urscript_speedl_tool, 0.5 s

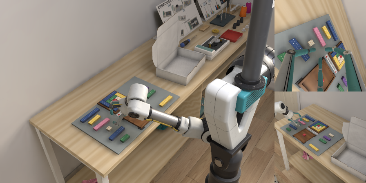R -168 1028 1074, -43 81 39, 24 -31 92, 39, tips 0 -26 199, 23 13 200, -22 13 200. Base. Camera 1094, -4 63 78, 100 6 0

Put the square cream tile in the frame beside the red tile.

speedl(in_tool([0.027, -0.051, 0.037, 0.01, 0.01, 0.01]), a=5)
rq_move(199)
set_thumb([0.000, 0.000, 0.000])
set_index([0.000, 0.000, 0.000])
set_middle([0.000, 0.000, 0.000])
set_base([0.000, 0.000, 0.000])
